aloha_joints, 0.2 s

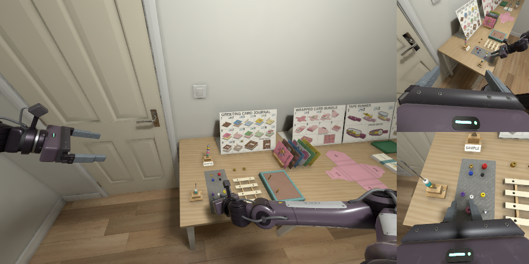R joints 46 61 -98 121 0 -53 -95, 425 -151 69, 62 13 -78, 19 -98 0, 29. L joints 53 86 -34 110 -62 32 -116, 497 276 419, 39 -68 -62, -88 -47 -5, 110. Torso joints 812. Base. Camera 139 -11 735, 77 -11 -63, -14 -99 0
[0.923, 1.503, -0.585, 1.923, -1.088, 0.552, -2.021, 1.00, 0.805, 1.069, -1.710, 2.119, -0.004, -0.918, -1.651, 0.26, 0.812, 0.000, 0.000, 0.000]

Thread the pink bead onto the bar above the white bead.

[0.924, 1.501, -0.585, 1.922, -1.090, 0.551, -2.022, 1.00, 0.785, 1.083, -1.747, 2.092, 0.087, -0.896, -1.692, 0.26, 0.812, 0.000, 0.000, 0.000]
